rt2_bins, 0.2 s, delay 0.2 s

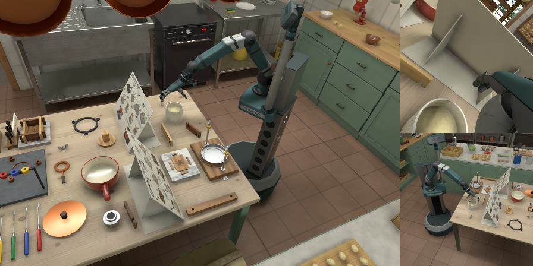R 433 505 151, 0 0 -100, 61 79 0, 96, tips 14 -31 112, 21 124 111, 4 125 113. Base. Camera -434 1636 1201, 37 -64 -68, -82 -57 8

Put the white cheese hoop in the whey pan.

0 128 128 124 128 128 128 0 128 134 135 128 119 136 128 120 136 128 128 128
